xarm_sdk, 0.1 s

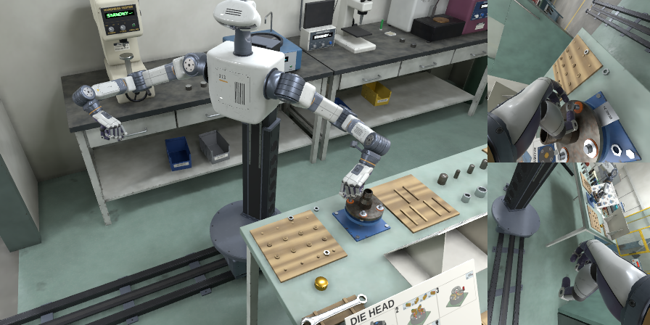R 440 -421 968, 24 9 -97, -36 93 0, 22, tips 16 21 107, 17 72 108, 7 44 74, -10 40 66, -22 39 60. L 192 568 912, 13 21 -97, -87 50 0, 10, tips 17 -29 107, 18 -64 108, 7 -45 63, -10 -43 56, -22 -42 51. Base. Camera 1307 775 1906, -67 -41 -61, -52 85 -1
right.set_servo_cartesian([439.5, -420.7, 968.3, -179.7, 14.6, -158.9])
right.set_gripper_position(194)
right.move_thumb(16.2, 21.1, 106.5)
right.move_index(16.6, 72.3, 107.7)
right.move_middle(6.5, 43.7, 74.1)
right.move_ring(-9.9, 40.1, 66.1)
right.move_little(-21.7, 38.6, 59.6)
left.set_servo_cartesian([192.5, 567.6, 911.8, -179.7, 14.2, -119.7])
left.set_gripper_position(91)
left.move_thumb(17.3, -28.9, 106.7)
left.move_index(17.9, -63.6, 107.6)
left.move_middle(6.6, -44.8, 63.2)
left.move_ring(-10.3, -43.3, 56.2)
left.move_little(-22.1, -42.0, 50.8)
base.move(0.0, 0.0, 0.0)

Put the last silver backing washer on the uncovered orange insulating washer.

right.set_servo_cartesian([439.6, -420.7, 968.3, -179.7, 14.6, -158.9])
right.set_gripper_position(195)
right.move_thumb(16.2, 21.5, 107.0)
right.move_index(16.6, 72.9, 107.7)
right.move_middle(6.6, 43.8, 74.2)
right.move_ring(-10.0, 40.0, 66.0)
right.move_little(-21.4, 38.6, 59.5)
left.set_servo_cartesian([192.5, 567.6, 909.3, -179.7, 14.2, -119.7])
left.set_gripper_position(0)
left.move_thumb(17.2, -32.4, 104.5)
left.move_index(18.9, -57.7, 104.7)
left.move_middle(6.5, -44.8, 63.2)
left.move_ring(-10.4, -43.5, 56.2)
left.move_little(-21.8, -42.1, 50.7)
